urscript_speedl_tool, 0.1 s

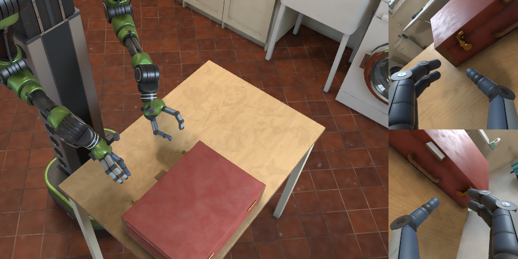R -183 1204 740, 68 48 -56, -12 -68 -73, 48, tips 0 -33 146, 12 32 147, -12 32 147. L -18 1214 941, 70 43 -57, -70 60 -40, 43, tips 0 31 145, 12 -29 147, -12 -29 147. Base. Camera 1323, 4 79 62, 100 -5 0

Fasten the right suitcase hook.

speedl(in_tool([0.036, 0.014, -0.044, -0.06, 0.05, -0.05]), a=5) # right
rq_move(146) # right
set_thumb([0.000, 0.000, 0.000]) # right
set_index([0.000, 0.000, 0.000]) # right
set_middle([0.000, 0.000, 0.000]) # right
speedl(in_tool([0.011, -0.042, -0.051, 0.00, -0.04, 0.11]), a=5) # left
rq_move(153) # left
set_thumb([0.000, 0.000, 0.000]) # left
set_index([0.000, 0.000, 0.000]) # left
set_middle([0.000, 0.000, 0.000]) # left
set_base([0.000, 0.000, 0.00])
